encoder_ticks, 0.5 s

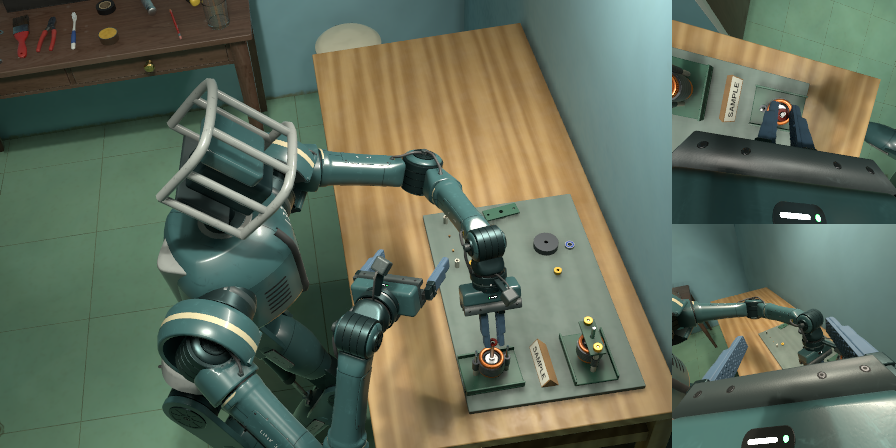R joints 60 28 -14 123 -86 78 -11, 385 -50 432, 22 94 -25, 96 -17 21, 110. L joints 72 23 -66 88 -103 80 -10, 527 9 142, 15 -41 -90, -93 -36 1, 16. Torso joints 359. Base. Camera 596 -992 1635, -22 63 -75, 97 23 -10
2733,2372,1886,3449,1070,2937,1926,110,2870,2311,1300,3051,881,2961,1938,16,359,0,0,2048

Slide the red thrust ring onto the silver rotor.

2733,2372,1886,3449,1070,2937,1926,110,2859,2314,1295,3051,874,2951,1935,13,359,0,0,2048
